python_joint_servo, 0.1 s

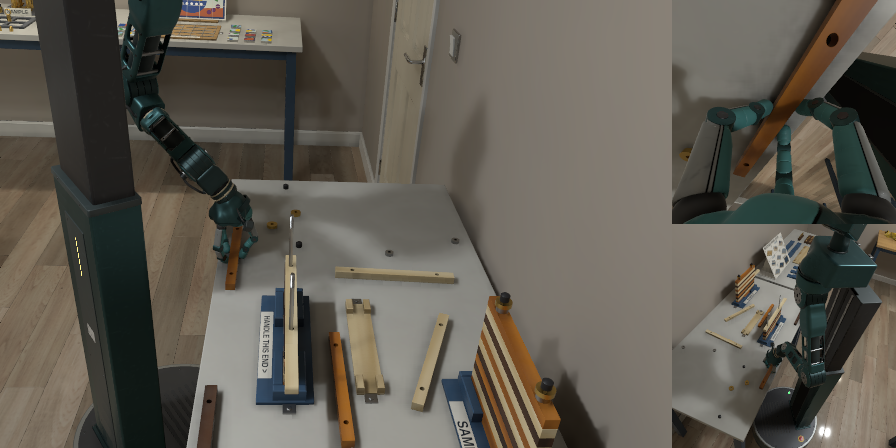R joints 82 -38 111 39 -51 112, 148 -96 18, 0 0 -100, -83 55 0, 31, tips 0 -24 153, 21 12 153, -20 12 153. Torso joints 836. Base. Camera -486 -1252 864, 55 67 -50, 79 -61 6
arm.servo_j([1.429, -0.662, 1.934, 0.674, -0.886, 1.962])
arm.gripper.move(0.031)
arm.move_thumb(0.000, -0.024, 0.153)
arm.move_index(0.021, 0.012, 0.153)
arm.move_middle(-0.020, 0.012, 0.153)
torso.move(0.836)
base.move(0.000, 0.000, 0.000)

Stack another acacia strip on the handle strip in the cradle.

arm.servo_j([1.428, -0.662, 1.932, 0.674, -0.885, 1.963])
arm.gripper.move(0.007)
arm.move_thumb(0.000, -0.013, 0.147)
arm.move_index(0.007, 0.003, 0.145)
arm.move_middle(-0.007, 0.004, 0.145)
